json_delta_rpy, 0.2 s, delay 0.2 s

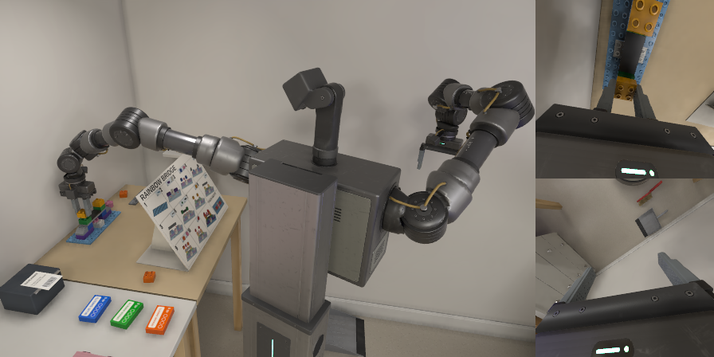R 562 -205 277, 0 0 -100, 0 100 0, 110. L -165 844 97, 0 0 -100, 43 -90 0, 31. Base. Camera -767 -365 833, 75 49 -45, 56 -83 1

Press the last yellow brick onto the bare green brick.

{"left": {"position": {"x": -1.1, "y": -1.1, "z": -0.2}, "grip": 0.00}}
